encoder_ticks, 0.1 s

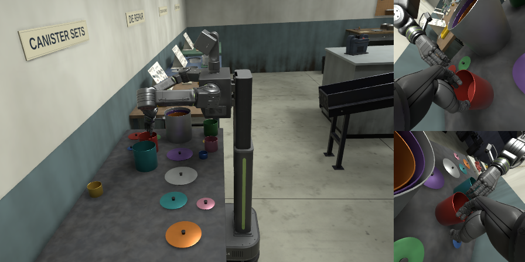R joints 80 56 -97 95 118 -53 -82, 494 -191 159, 17 4 -98, -22 98 1, 32, tips 13 19 104, 18 63 105, 4 65 105, -11 66 102, -23 68 92. L joints 99 21 -123 108 62 -26 23, 459 -36 157, 17 5 -98, -20 98 2, 38, tips 13 -15 104, 18 -66 105, 4 -66 105, -10 -66 102, -23 -68 92. Torso joints 775. Base. Camera 6 1602 908, 9 -91 -41, -100 -8 -5
2953,2683,943,3126,3395,1440,1114,32,13,19,104,18,63,105,4,65,105,-11,66,102,-23,68,92,3173,2292,649,3273,2750,1751,2315,38,13,-15,104,18,-66,105,4,-66,105,-10,-66,102,-23,-68,92,775,0,0,2048

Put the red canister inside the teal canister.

2925,2609,965,3051,3417,1398,982,40,12,13,104,18,66,105,4,66,105,-11,66,102,-23,67,92,3085,2324,721,3338,2518,1576,2546,36,13,-13,104,18,-66,106,4,-65,105,-10,-66,102,-23,-68,92,776,0,0,2048
